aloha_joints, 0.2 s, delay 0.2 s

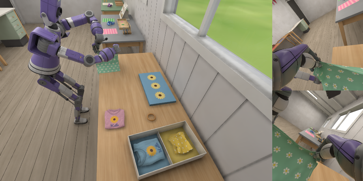R joints 82 3 -47 56 97 -59 -64, 574 154 141, 2 50 -87, 4 86 50, 0, tips 20 46 125, 21 58 127, 6 41 122, -13 47 122. L joints 129 28 -116 109 109 -101 -156, 382 153 143, 1 0 -100, 61 -79 0, 0, tips 19 -49 124, 26 -57 127, 5 -46 125, -12 -47 122. Torso joints 433. Base. Camera 559 -1203 841, 14 70 -70, 99 -16 4
[2.244, 0.485, -2.031, 1.908, 1.911, -1.765, -2.724, 0.00, 0.019, -0.049, 0.124, 0.026, -0.057, 0.127, 0.005, -0.046, 0.125, -0.012, -0.047, 0.122, 1.432, 0.054, -0.826, 0.982, 1.687, -1.033, -1.123, 0.00, 0.020, 0.046, 0.125, 0.021, 0.058, 0.127, 0.006, 0.041, 0.122, -0.013, 0.047, 0.122, 0.433, 0.000, 0.000, 0.000]

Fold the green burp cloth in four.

[2.238, 0.464, -2.023, 1.892, 1.918, -1.767, -2.717, 0.01, 0.019, -0.079, 0.108, 0.019, -0.034, 0.117, 0.005, -0.037, 0.120, -0.012, -0.048, 0.122, 1.432, 0.062, -0.820, 0.981, 1.691, -1.041, -1.129, 0.00, 0.019, 0.080, 0.108, 0.020, 0.033, 0.116, 0.006, 0.038, 0.120, -0.013, 0.048, 0.122, 0.433, 0.000, 0.000, 0.000]
